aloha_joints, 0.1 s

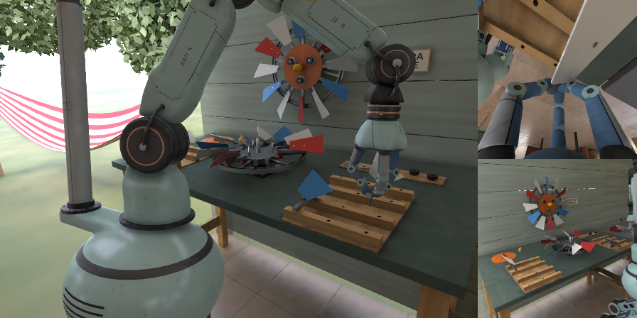R joints 68 20 106 4 54 32, 133 -428 121, -13 2 -99, -21 -98 1, 5, tips 0 -15 145, 5 6 144, -5 6 143. Torso joints 200. Base. Camera -488 -470 390, 82 48 -31, 49 -87 -6
[1.185, 0.353, 1.842, 0.069, 0.947, 0.560, 0.03, 0.000, -0.015, 0.145, 0.005, 0.006, 0.144, -0.005, 0.006, 0.143, 0.200, 0.000, 0.000, 0.000]

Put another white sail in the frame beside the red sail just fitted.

[1.189, 0.345, 1.839, 0.075, 0.957, 0.504, 0.20, 0.000, 0.013, 0.126, -0.024, -0.014, 0.114, 0.024, -0.013, 0.114, 0.200, 0.000, 0.000, 0.000]
